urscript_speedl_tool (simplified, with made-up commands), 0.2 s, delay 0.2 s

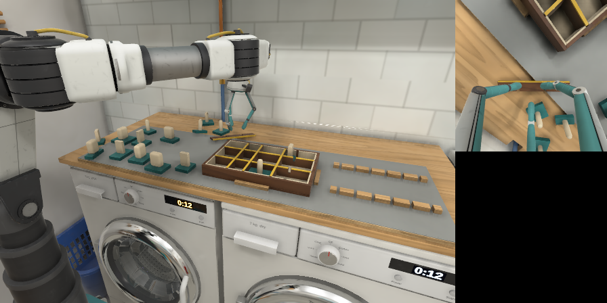R 25 369 1021, -7 100 0, -99 -7 8, 49, tips 0 -31 199, 26 15 199, -26 15 199. Base. Camera 427, -1 43 90, 100 2 0

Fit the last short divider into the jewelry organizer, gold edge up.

speedl(in_tool([-0.015, 0.002, 0.014, -0.03, 0.06, 1.55]), a=5)
rq_move(175)
set_thumb([0.000, 0.000, 0.000])
set_index([0.000, 0.000, 0.000])
set_middle([0.000, 0.000, 0.000])
set_base([0.000, 0.000, 0.00])
